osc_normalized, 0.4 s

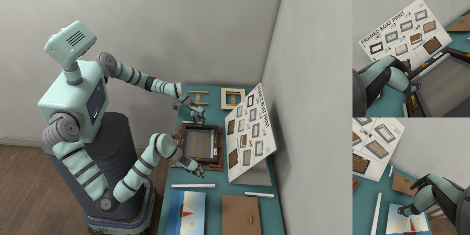R 554 -235 146, 24 5 -97, 88 -44 20, 37, tips 13 5 104, 13 73 105, 5 37 63. L 551 100 99, 13 -26 -96, -99 3 -14, 12, tips 12 -22 105, 13 -57 105, 6 -36 62. Base. Camera 583 -790 1017, -12 70 -70, 99 12 -4

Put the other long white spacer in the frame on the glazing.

[-0.024, 0.063, -0.206, 0.160, -0.003, -0.474, 0.63, 0.000, 0.069, 0.000, 0.000, -0.051, 0.002, 0.000, 0.000, 0.000, -0.196, 0.506, 0.022, 0.268, -0.280, -0.049, 0.71, 0.000, 0.000, 0.000, 0.000, 0.000, 0.000, 0.000, 0.000, 0.000, 0.000, 0.000, 0.000]
